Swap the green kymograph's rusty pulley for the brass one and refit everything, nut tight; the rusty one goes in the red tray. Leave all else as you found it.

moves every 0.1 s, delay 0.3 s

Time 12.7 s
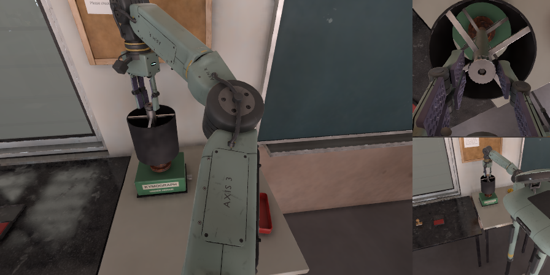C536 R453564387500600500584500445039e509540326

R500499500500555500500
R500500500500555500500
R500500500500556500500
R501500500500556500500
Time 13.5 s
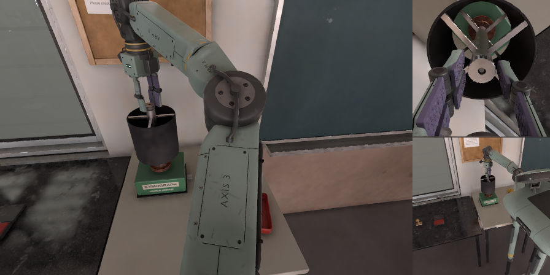C536 R454564387500600500437500422039e509535324

R500500500500554500500
R500500500501555500500e501499499
R500500500501556500500
R500500500500554500500
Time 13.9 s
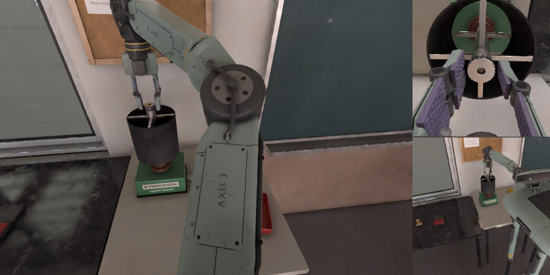C536 R454564387500600500400500495039e509532322

R500499500500555500500e500501501
R500500500500555500500
R500501501500555501500
R500500500500556500481e500502501
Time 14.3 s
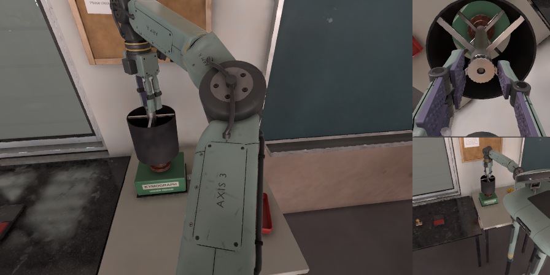C536 R454564387500600500429500570039e508531321

R500500499500553500500
R500501500500542500500
R500499500500507500500
R500499500500471500500
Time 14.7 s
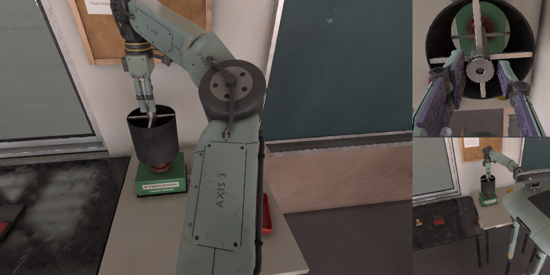C536 R454564388500600500505500600039e509532322

R500499500500452500500
R500499500500445500500
R500499501500446500500
R500499501500446500500
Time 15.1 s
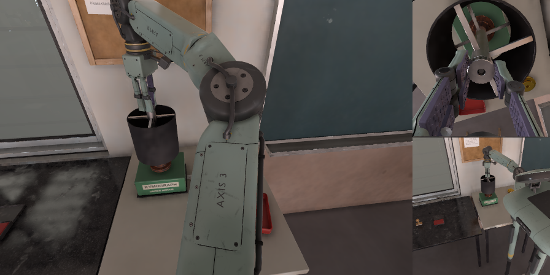C536 R453564387500600500519500598029e509532322

R500499501500444500500
R500499501500445500500
R500499501500446500500
R500499501500445500500
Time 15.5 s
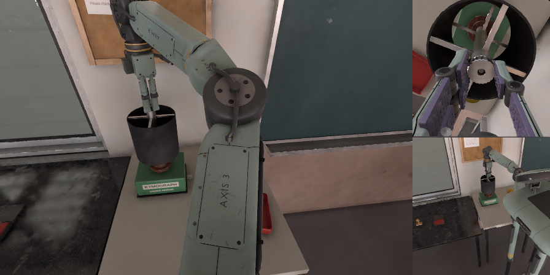C536 R453564387500600500441500580029e509535324

R500499501500444500500
R500499501500445500500
R500499501500445500500
R500499501500446500500
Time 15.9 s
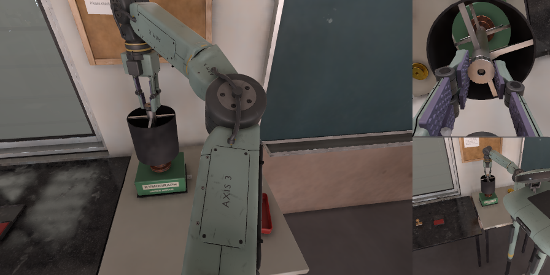C536 R454564387500600500401500510029e509537325

R500499501500445500500
R500499501500445500500
R500499501500445500500
R499499501500445500500
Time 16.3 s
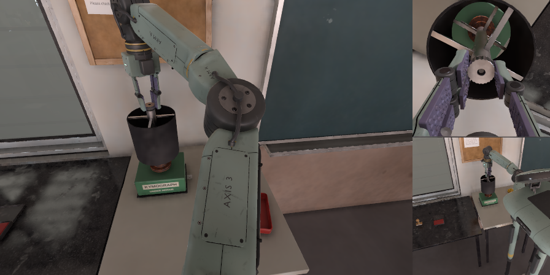C536 R454564387500600500426500433029e509540326

R499499501500444500500
R499499501500444500500
R500499500500445500500
R500499500500445500500
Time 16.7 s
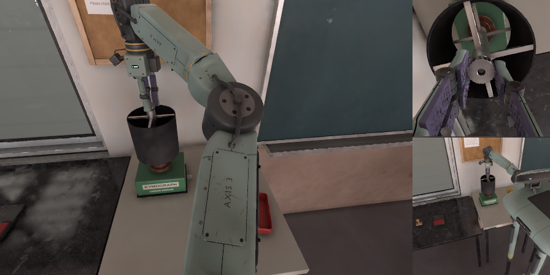C536 R454564387500600500500500400029e509541327

R500499500500445500500e499499500
R500499500500444500500
R500499500500445500500
R500499500500445500500e500498499
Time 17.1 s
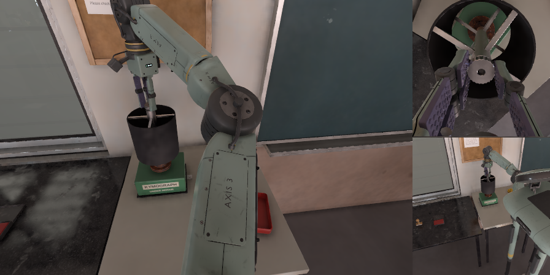C536 R454564387500600500574500432029e509543328

R500499500500447500500
R500499500500453500500
R500499500500471500500
R500499500500490500500
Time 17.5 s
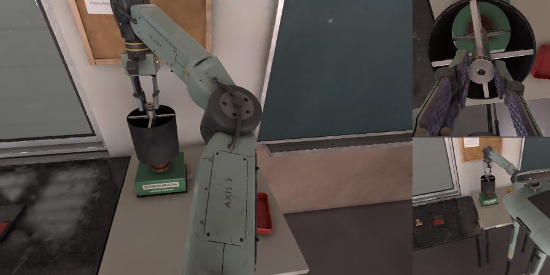C536 R454564387500600500600500510029e509543328

hold
hold
R500499500500520500510
R500499500500541500500
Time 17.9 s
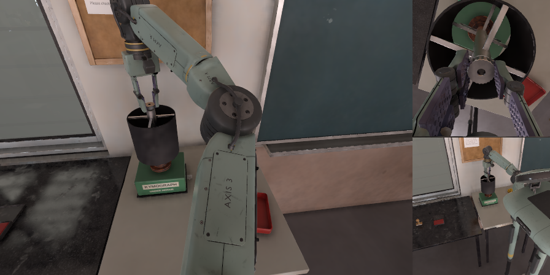C536 R454564387500600500585500552029e508543328

R500499500500551500500
R500500500500554500500
R500500500500556500500e502492496
R500500500500556500500
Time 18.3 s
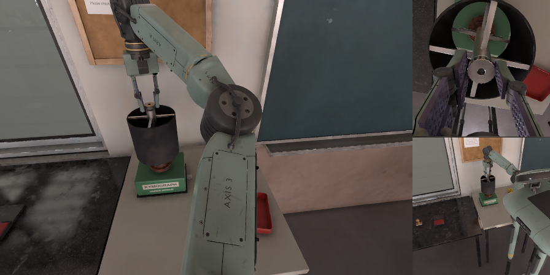C536 R453564387500600500597500524035e508542328

R500500500500554500500
R500500500500554500500
R500500500500555500500
R500500500501555500500
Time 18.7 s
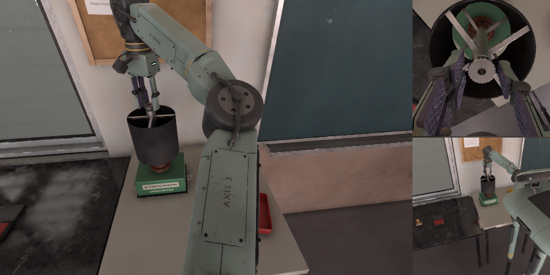C536 R453564388500600500583500445039e509540326

R500500500501555500500
R500500500500555501500
R501500500500555501500
R501500500500556500500
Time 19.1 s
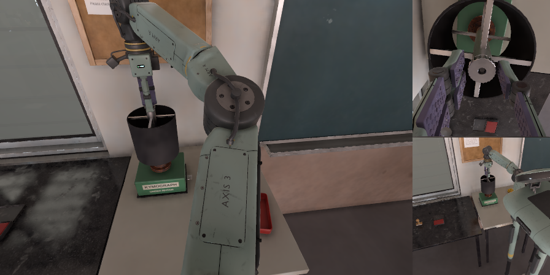C536 R453564388500600500516500401039e509537325

R500500500500556500500
R499500500500554500500
R500500500500555500500
R500499500500556500500
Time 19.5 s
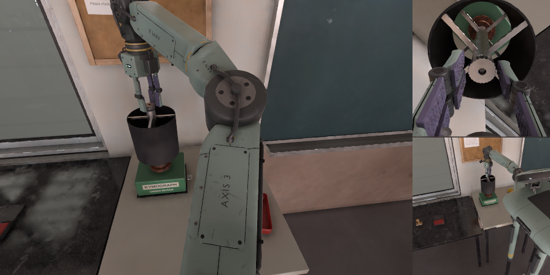C536 R454564387500600500437500423039e509535324

R500500500500555500500
R500500500500555500500e500500499
R500500500501556500500
R500500500500555500500e501501500
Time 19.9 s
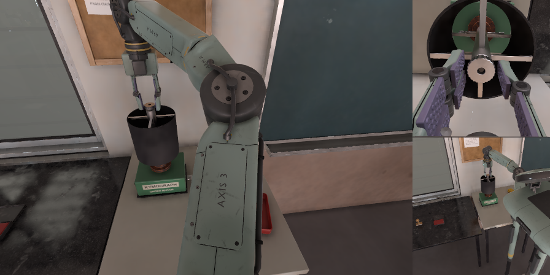C536 R454564387500600500400500495039e509532322

R500499500500555500500e500502501
R500500500500555500500
R500500500500555500500e500500499
R500500500500555500481e501502501
